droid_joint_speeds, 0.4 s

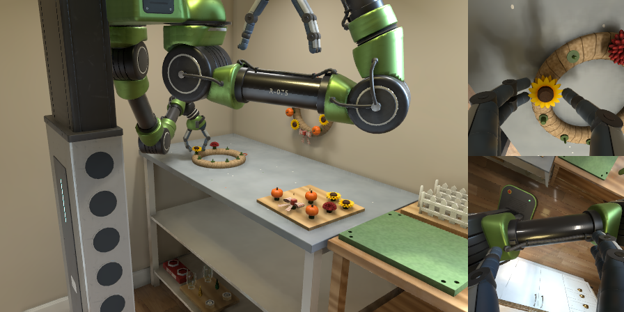R joints 60 79 129 -1 112 1, 173 -374 1351, 0 1 -100, 48 -88 -1, 126, tips 0 -75 146, 12 74 147, -12 74 147. L joints 45 29 84 37 -95 122, 533 580 857, 0 0 -100, 92 -38 0, 45, tips 0 32 146, 12 -30 147, -12 -31 146. Torso joints 546. Base. Camera -362 -985 1371, 55 78 -30, 82 -58 1

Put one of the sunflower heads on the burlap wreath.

[0.00, 0.00, 0.00, 0.00, 0.00, 0.00, 0.00, 0.000, 0.000, 0.000, 0.000, 0.000, 0.000, 0.000, 0.000, 0.000, 0.00, 0.00, 0.00, 0.00, 0.00, 0.00, 0.61, 0.000, 0.010, 0.000, 0.000, -0.011, 0.002, 0.000, -0.008, -0.002, 0.000, 0.000, 0.000, 0.000]
